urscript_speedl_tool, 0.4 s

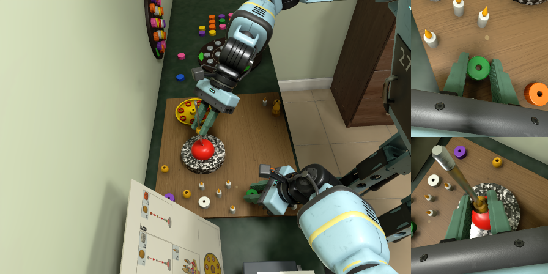R -64 578 516, -50 73 -47, -69 0 73, 21. L 66 686 375, -58 73 36, 52 0 85, 29. Base. Camera 1535, -6 77 64, 100 8 0

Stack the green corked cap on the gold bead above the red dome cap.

speedl(in_tool([-0.078, -0.001, 0.084, 0.00, -0.02, 0.00]), a=5) # right
rq_move(168) # right
speedl(in_tool([0.000, 0.000, 0.000, 0.00, 0.00, 0.00]), a=5) # left
rq_move(255) # left
set_base([0.000, 0.000, 0.000])
